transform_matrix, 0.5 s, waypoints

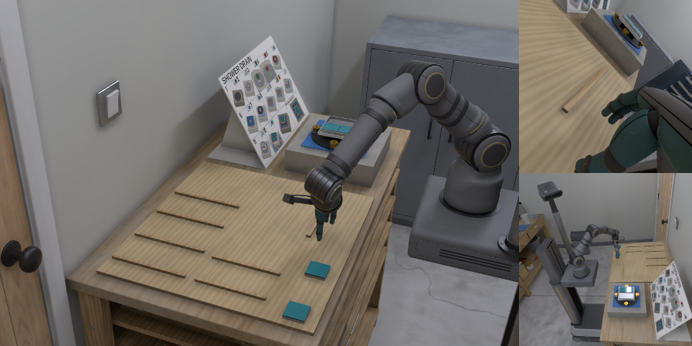R 369 236 75, 3 -3 -100, -1 -100 3, 60, tips 13 3 105, 18 76 105, 3 75 105. Base. Camera 79 1462 947, 30 -81 -50, -93 -36 2
matrix: 1.000 -0.006 0.029 0.369 -0.005 -1.000 -0.026 0.236 0.029 0.026 -0.999 0.075; gripper: 0.060; thumb: 0.013 0.003 0.105; index: 0.018 0.076 0.105; middle: 0.003 0.075 0.105
base: 0.000 0.000 0.000

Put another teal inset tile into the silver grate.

matrix: 1.000 -0.007 0.003 0.356 -0.007 -1.000 -0.022 0.319 0.003 0.022 -1.000 0.046
